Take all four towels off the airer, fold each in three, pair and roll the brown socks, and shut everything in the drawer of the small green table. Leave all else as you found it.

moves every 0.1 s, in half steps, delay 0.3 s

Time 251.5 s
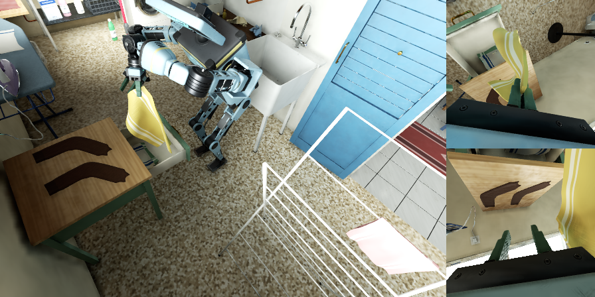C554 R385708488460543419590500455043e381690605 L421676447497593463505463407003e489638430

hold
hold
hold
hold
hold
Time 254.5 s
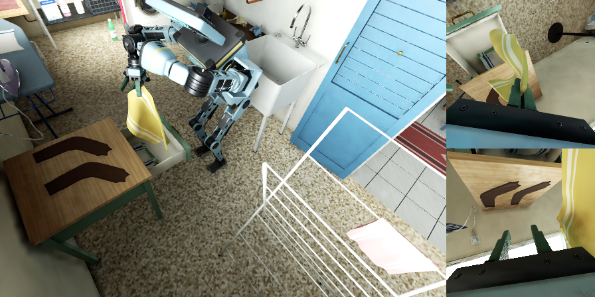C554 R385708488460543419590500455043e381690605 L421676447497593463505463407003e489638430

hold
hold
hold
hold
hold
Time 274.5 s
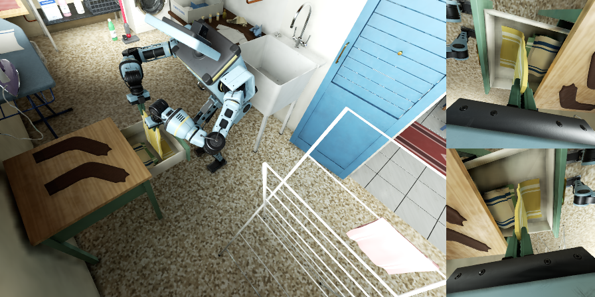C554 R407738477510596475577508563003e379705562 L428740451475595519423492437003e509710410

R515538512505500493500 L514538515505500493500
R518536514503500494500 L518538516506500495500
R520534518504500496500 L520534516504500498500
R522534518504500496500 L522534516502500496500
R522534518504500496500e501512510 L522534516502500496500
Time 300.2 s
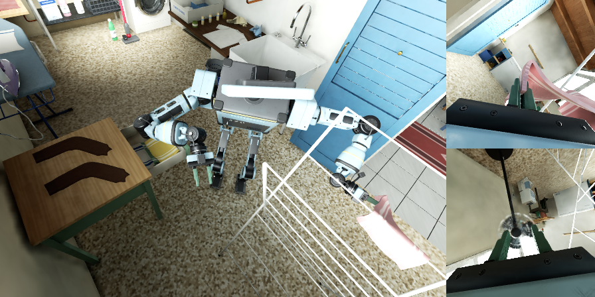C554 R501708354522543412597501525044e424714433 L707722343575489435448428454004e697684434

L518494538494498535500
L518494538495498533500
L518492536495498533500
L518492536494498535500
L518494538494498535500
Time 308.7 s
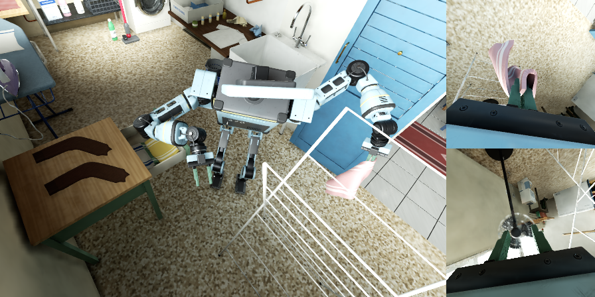C554 R501708354522543412597500525044e424714433 L708719400518596477572472436004e681649485

L476504523524502520500
L482504516518500516500
hold
L498500502504500502500
hold
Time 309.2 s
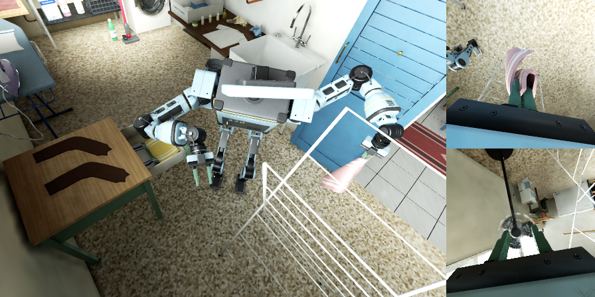C554 R501708354522543412597501525044e424714433 L701720406500600500573500432004e685651480

hold
hold
hold
hold
hold
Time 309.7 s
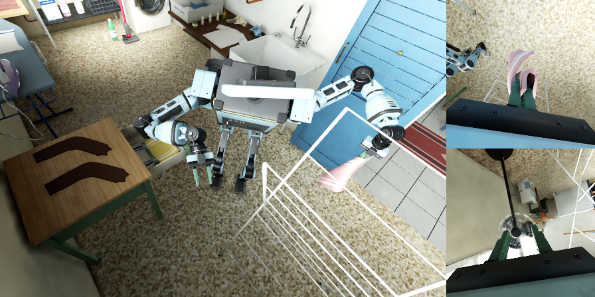C554 R501708354522543412597501525044e424714433 L700720407497600504573505432004e685651478

hold
hold
hold
hold
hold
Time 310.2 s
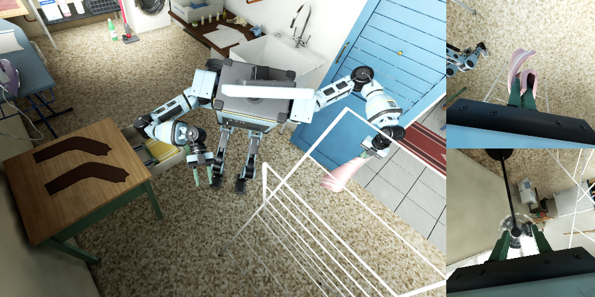C554 R501708354522543412597501525044e424714433 L700720407497600504573505432004e685651478

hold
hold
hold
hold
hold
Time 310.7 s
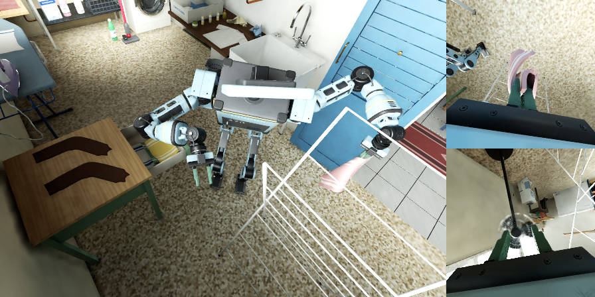C554 R501708354522543412597501525044e424714433 L700720407497600504573505432004e685651478

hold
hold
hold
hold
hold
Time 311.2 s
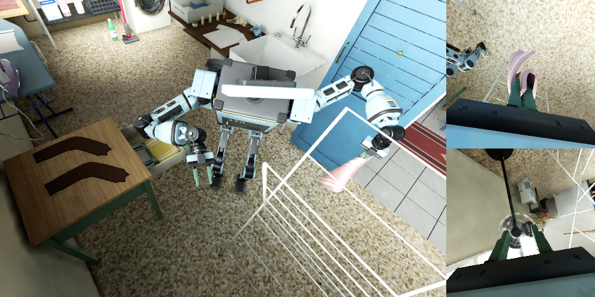C554 R501708354522543412597501525044e424714433 L700720407497600504573505432004e685651478

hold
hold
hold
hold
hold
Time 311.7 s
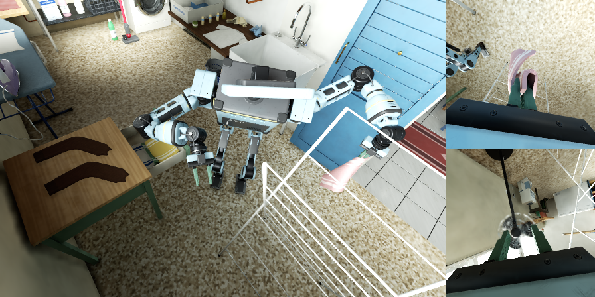C554 R501708354522543412597501525044e424714433 L700720407497600504573505432004e685651478

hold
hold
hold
L514500503505506487500
L531498505509514473500
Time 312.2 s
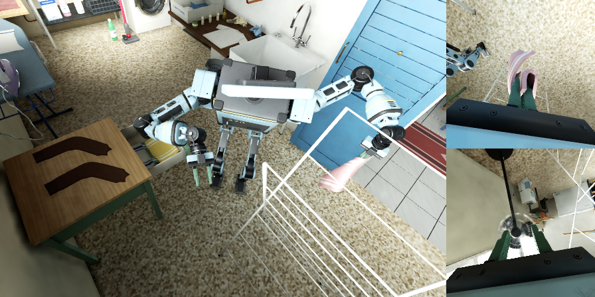C554 R501708354522543412597501525044e424714433 L700720407497600504573505432004e685651478

L535498504511516469500
L534498502511516467500
L536498502511516467500
L537496504511518467500
L534494502511518467500
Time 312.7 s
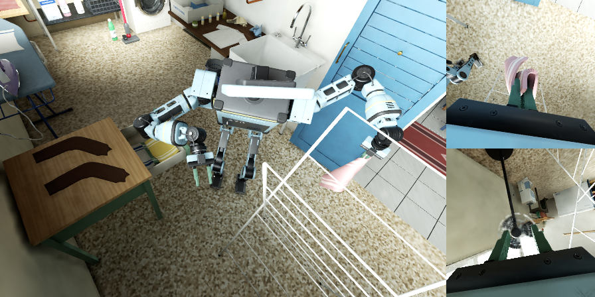C554 R501708354522543412597501525044e424714433 L705720408513599509568498427004e684648476

L534494502511516469500
L534496502511516469500
L532496503511516467500
L532494503511516467500
L534494500511518467500
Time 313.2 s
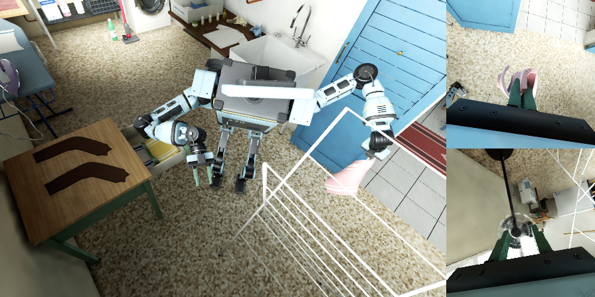C554 R501708354522543412597501525044e424714433 L715719409543589515554487417004e682642472

L534494500511518467500
L532492501511516469500
L530492501511516469500e502498482
L532492501511516467500e504502481
L532494501511516467500
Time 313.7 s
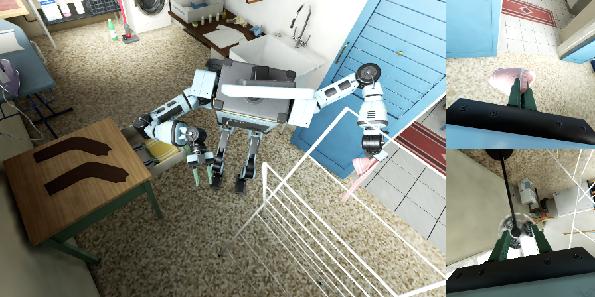C554 R501708354522543412597501525044e424714433 L724718409570570514536482408004e681639467

L528494499513516470500
L516496498520518482500
L506500499528518497500
L500500500530518503500
L500500500531518505500
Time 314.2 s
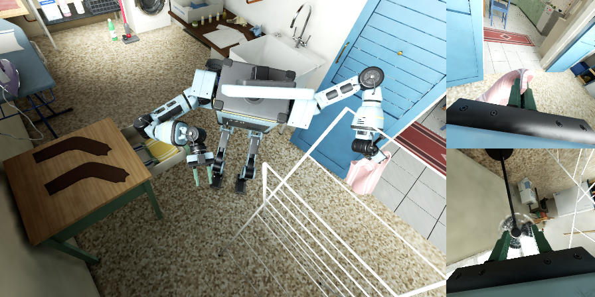C554 R501708354522543412597501525044e424714433 L733716409589545508517484403004e681638461

L498504500531518505500
L500504500531516505500
L500502500533516505500e491488489
L500502500533516505500
L500502500531518505500e496496498
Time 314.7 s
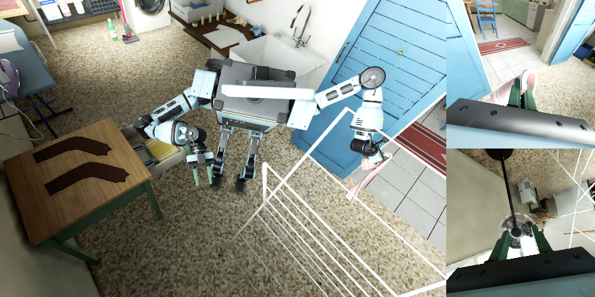C554 R501708354522543412597501525044e424714433 L733716409590544505500511401004e678634457

L500502498531518505500e501502510
L498502500531516505500
L498504500531516505500e500500502
L500502500531518505500e503504510
L500502500531518505500
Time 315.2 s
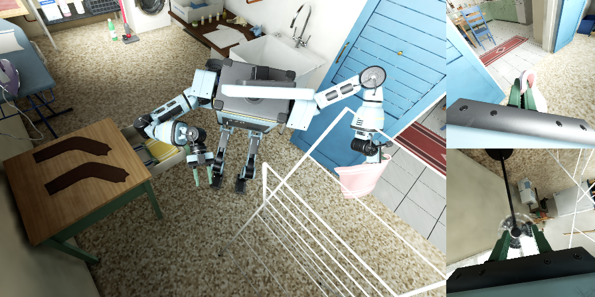C554 R501708354522543412597500525044e424714433 L733717409588547504483539410004e677633456

L500502500533516505500e493492491
L498502500533516505500e500498498
L500504500531516505500e505504506
L500504502531518505500e500500502
L500504500533518505500e500502502
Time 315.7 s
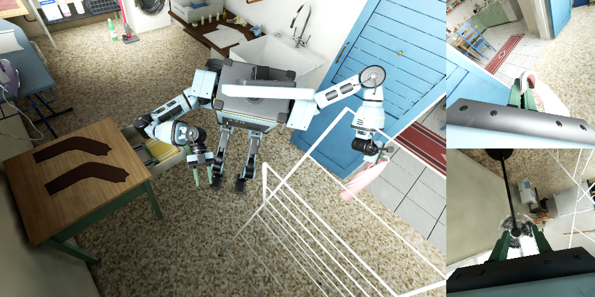C554 R501708354522543412597501525044e424714433 L733718409587549504468562429004e676632455

L498502500533516505500e502504504
L500502500531516505500
L500502500529516505500e500500500
L500500500518510502500
hold
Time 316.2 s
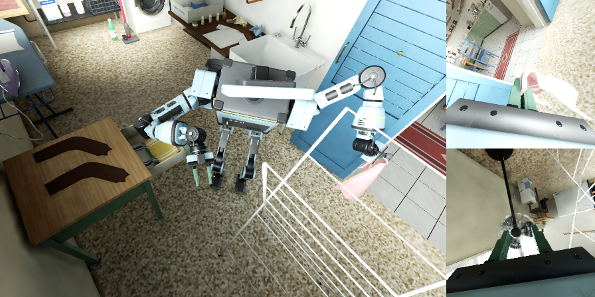C554 R501708354522543412597500525044e424714433 L733719409585552506456578456004e677633456

hold
hold
hold
L488502497495494513500e508508521
L473502495490486523500e512516537
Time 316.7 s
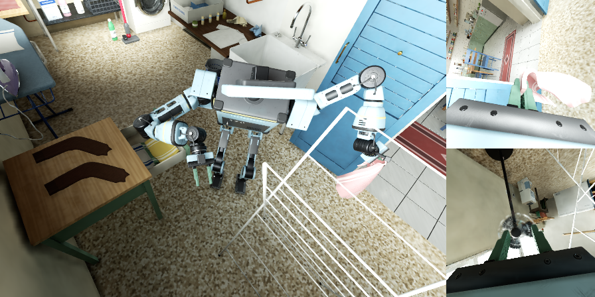C554 R501708354522543412597501525044e424714433 L733719409585553506451582470004e677633456

L467504493489484527500e510516533
L467506493489484529500e511520531
L467502491489484529500e515526533
L467502491489484529500e513524527
L467502489489484529500
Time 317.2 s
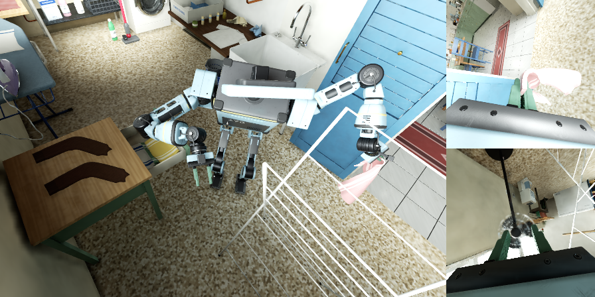C554 R501708354522543412597500525044e424714433 L729719408576564510444573462004e679635461

L465502490489484529500
L465502490487482530500
L467502491487482530500
L467502491489484527500
L467500489489484527500
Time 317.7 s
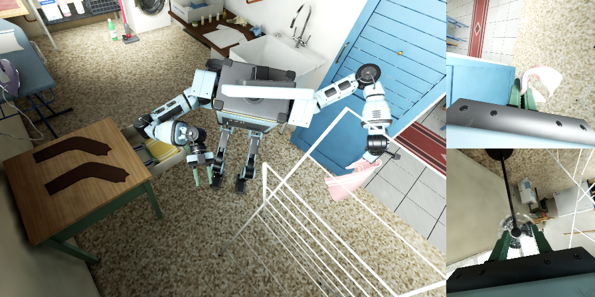C554 R501708354522543412597500525044e424714433 L719720406555583512433552446004e681640467

L467500489489484529500
L465500490489484529500
L465500490489482527500
L465500490487482528500
L467500489487484530500
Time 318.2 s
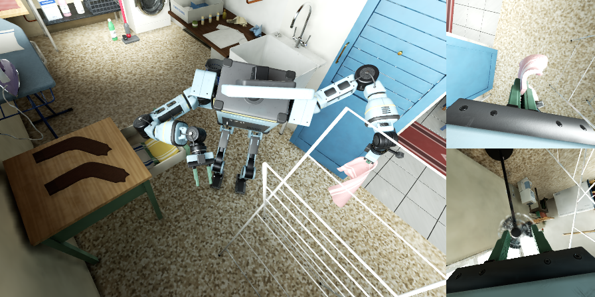C554 R501708354522543412597500525044e424714433 L710720403529595509432527432004e683644470

L469498489489486527500
L481498492494490517500
hold
L498500500
hold
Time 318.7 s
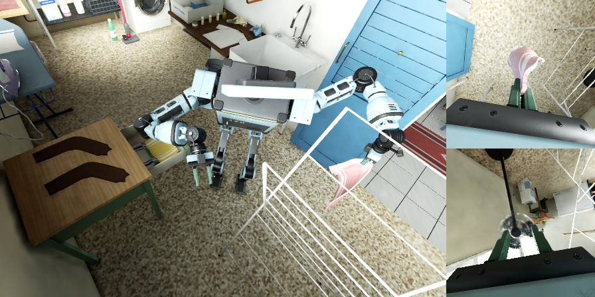C554 R501708354522543412597501525044e424714433 L701720400502600501440502420004e685648474

hold
hold
hold
hold
hold
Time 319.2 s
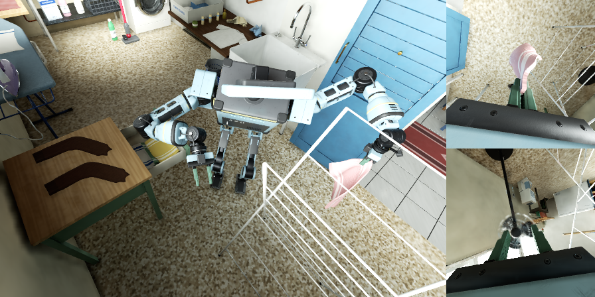C554 R501708354522543412597501525044e424714433 L700720400500600500441500419004e686649474

hold
R500498500 L500498500
R500486500e514516499 L500488500e509504507
R500466500e526522499 L500470500498500500500e513498511
R500454500498500500500e530512499 L500456500e513484511
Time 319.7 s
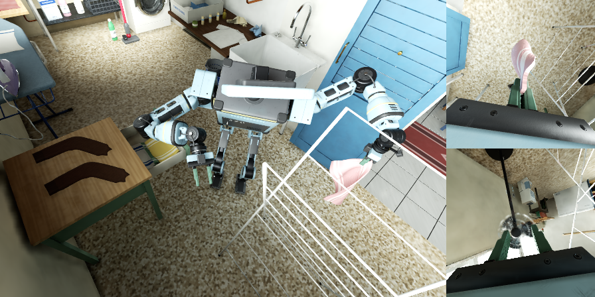C554 R501708354522543412597501525044e424714433 L700720400500600500441500419004e686649474

R500448500e530500495 L500448500e509476507
R500450500e529494493 L500448500e509474505
R500456500e526492497 L500456500e508474503
R500466500e524492501 L500464500e508472501
R502482500502500500500e525500509 L500478500e508476499
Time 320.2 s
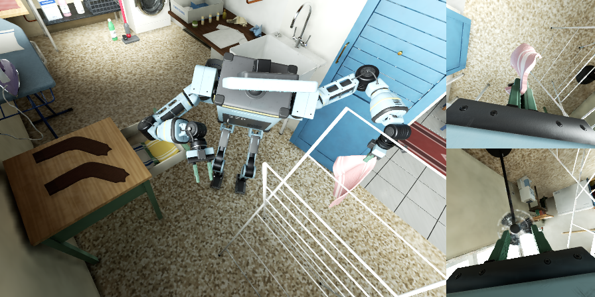C554 R501699354522542412597501525044e430716432 L700711400500600499441500419004e688646476

R500498500e521510506
hold
hold
L500496500500498500500
hold
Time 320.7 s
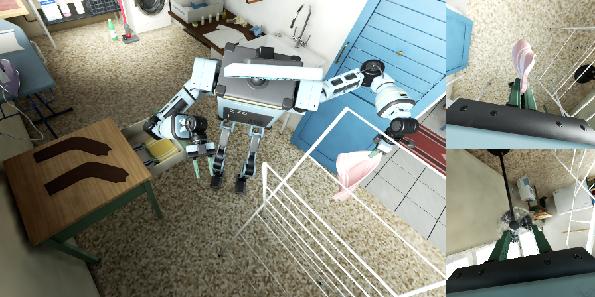C554 R501691354523543412597500525044e436716433 L700703400500600499441500419004e690640476

L500500500
B497497500
B493492500
B488486500
B482481500
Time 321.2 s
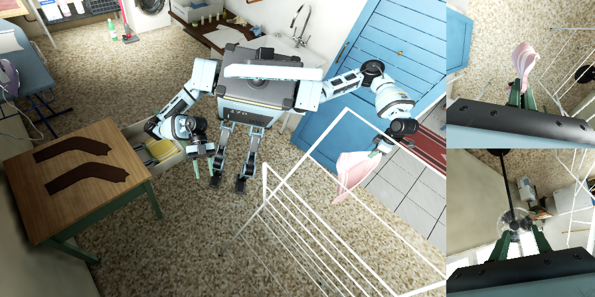C554 R501692354522543412597500525044e436716433 L700703400500600500442500419004e690640476

B478476500
B474472500
B472469499
B469466499
B468465500
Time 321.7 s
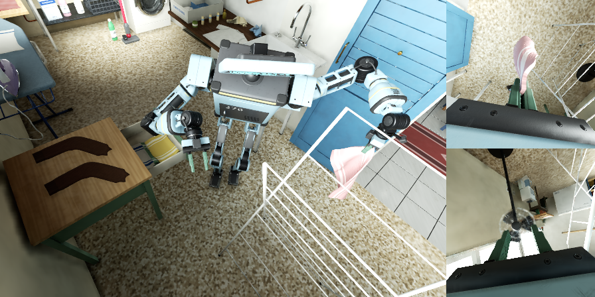C554 R494692363522543412597501525044e430716442 L693703408500600500441500419004e683640485

B467464500
B467464500
B468465499
B470467500
B473470500
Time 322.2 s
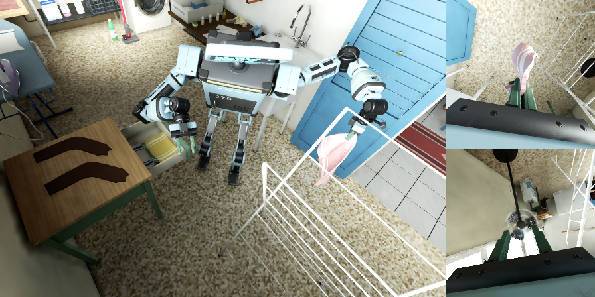C554 R479692383522543412597500525044e415716462 L678703428500600500441500419004e668640504

R502500498 B476474500
B480478499
B484483500
B489488500
B494494500
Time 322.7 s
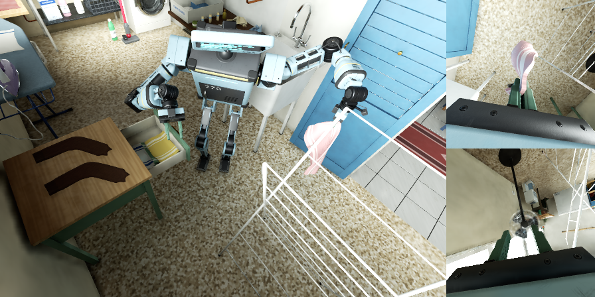C554 R465691402522543412597500525044e400716480 L664703447500600500441500419004e654640523

hold
L502502496500500502500
hold
hold
hold
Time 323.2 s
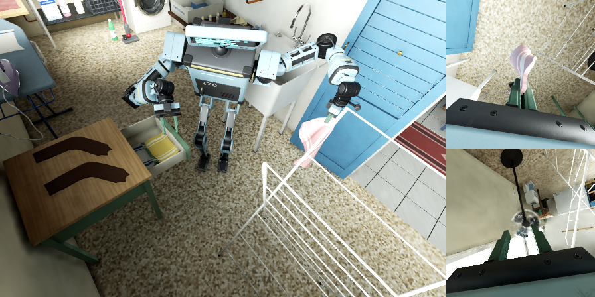C554 R460691408522543412597500525044e396716486 L659703453500600500441500419004e650640529

hold
hold
hold
hold
hold
